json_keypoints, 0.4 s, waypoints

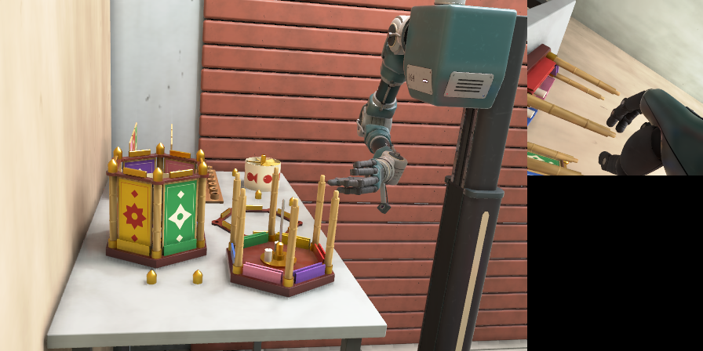R 291 72 165, 99 13 -4, -12 98 15, 34, tips 15 22 125, 24 71 126, 6 71 125, -10 41 62, -22 40 56. Base. Camera 666 1198 514, -17 -95 -28, -99 15 7
{"arm": {"points": [172.2, 56.7, 169.9, 294.4, 46.0, 160.5, 287.8, 98.7, 168.8], "thumb": [15.1, 22.5, 124.5], "index": [24.1, 71.2, 125.9], "middle": [6.4, 71.2, 124.9], "ring": [-10.3, 41.3, 62.3], "little": [-22.1, 39.9, 56.4]}, "base": [0.0, 0.0, 0.000]}

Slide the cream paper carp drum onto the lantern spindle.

{"arm": {"points": [177.0, 2.8, 178.2, 288.4, -41.8, 151.3, 299.9, 5.3, 175.0], "thumb": [15.2, 22.8, 124.5], "index": [24.0, 70.8, 125.8], "middle": [6.4, 70.9, 124.9], "ring": [-10.3, 40.4, 65.4], "little": [-21.1, 39.9, 59.0]}, "base": [-0.1, 0.0, 0.000]}
